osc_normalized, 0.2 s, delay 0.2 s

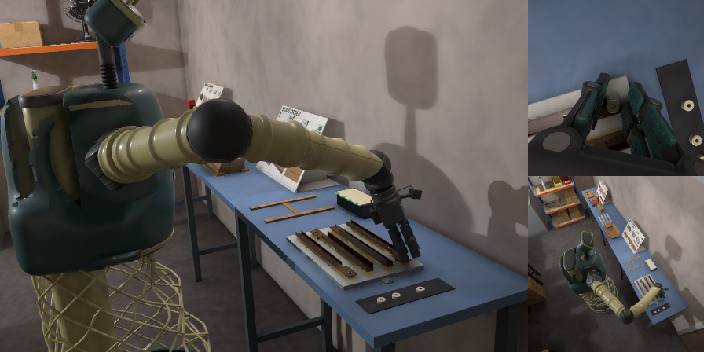R 774 -441 49, 34 -12 -93, -34 -94 0, 29. Base. Camera 272 -1576 619, 13 95 -28, 99 -15 -7

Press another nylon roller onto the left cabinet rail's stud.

[-0.054, -0.098, 0.171, -0.002, 0.001, -0.027, 0.38, 0.000, 0.000, 0.000]
